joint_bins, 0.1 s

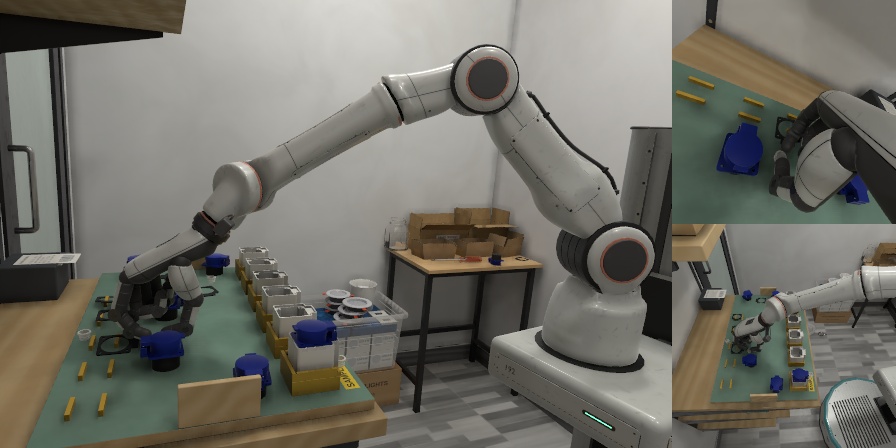R joints 30 36 86 15 26 -27, 732 -312 28, 4 9 -100, 91 -41 0, 2, tips 24 49 154, 26 82 157, 9 62 96, -14 58 86, -30 58 77. Torso joints 471. Base. Camera 835 445 380, -48 -85 -19, -87 48 5

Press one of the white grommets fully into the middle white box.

128 128 128 128 128 128 0 128 128 128 128 128 128 128 128 127 128 128 127 128 128 127 128 128 128 128
